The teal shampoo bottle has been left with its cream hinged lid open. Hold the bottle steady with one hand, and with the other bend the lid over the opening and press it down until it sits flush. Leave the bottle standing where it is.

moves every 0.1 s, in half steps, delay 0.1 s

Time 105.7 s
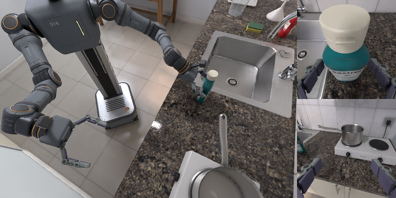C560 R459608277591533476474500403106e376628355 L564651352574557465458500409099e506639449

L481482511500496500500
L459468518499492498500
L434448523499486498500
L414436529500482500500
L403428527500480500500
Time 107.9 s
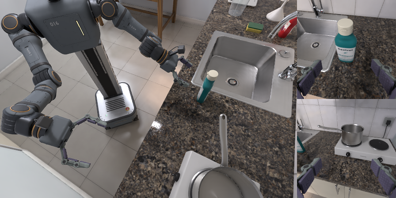C560 R459608277591533476474500403106e376628355 L541634358579557477473499404106e499648438

done
